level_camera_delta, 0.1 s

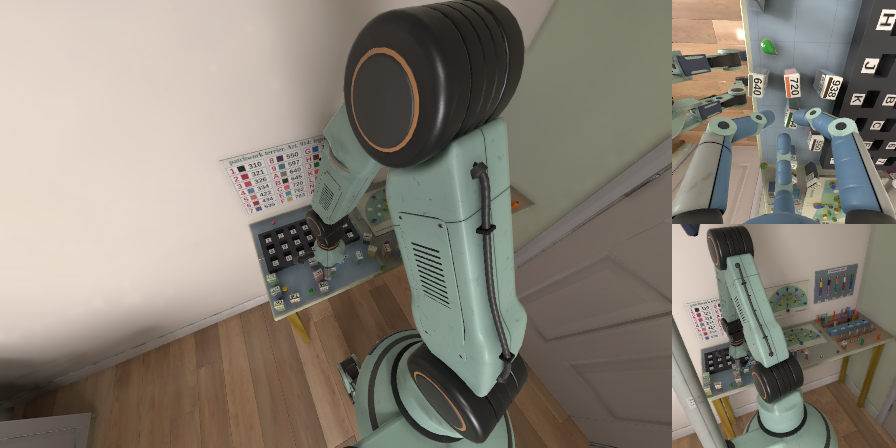R -19 649 309, 1 100 0, 8 0 100, 25, tips 0 -21 146, 18 10 147, -18 10 146. Base. Camera 1532, 0 81 59, 100 0 0

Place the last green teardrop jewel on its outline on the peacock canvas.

R464504470499479500499t500500500i500500499m500500500 B500500500
